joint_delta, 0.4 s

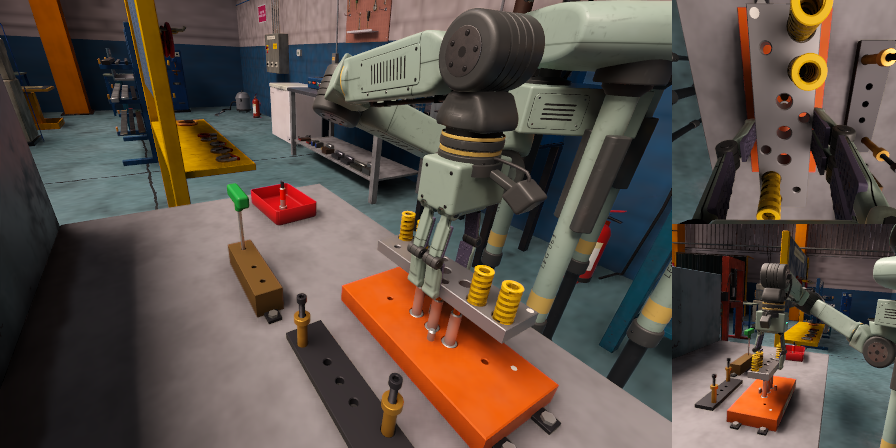R joints -5 111 -70 112 -63 99 -3, 388 378 128, -1 1 -100, 81 59 0, 56. Torso joints 601. Base. Camera 497 738 364, 8 -89 -45, -99 -10 3

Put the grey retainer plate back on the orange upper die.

R502494492512492491504490 B500500500
